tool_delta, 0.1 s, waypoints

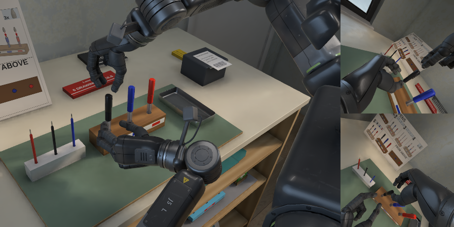R -91 386 602, 0 100 0, -86 0 51, 22, tips 15 28 124, 24 65 125, 6 66 125, -10 40 66, -21 39 60. L -69 474 562, -50 20 84, 86 0 51, 25, tips 15 -27 124, 24 -67 125, 7 -67 125, -10 -40 66, -21 -39 60. Base. Camera 1376, 7 60 80, 99 -12 0

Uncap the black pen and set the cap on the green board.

R498500508500500500499t500500500i500500500m500500499r500500499l500500499 L499500508499499501499t500500500i500499500m499500500r500500500l500500500 B500499500
